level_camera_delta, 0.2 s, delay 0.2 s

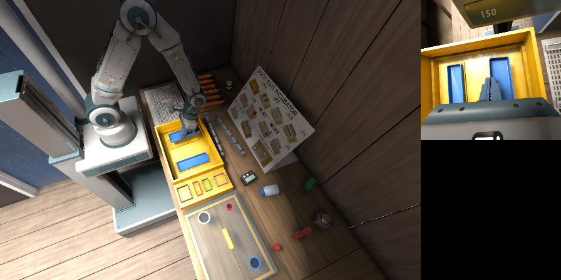R -134 800 557, -35 91 -24, -34 12 93, 2. Base. Camera 881, 0 83 55, 100 0 0

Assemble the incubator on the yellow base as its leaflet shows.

R497521494500497501498 B500500500
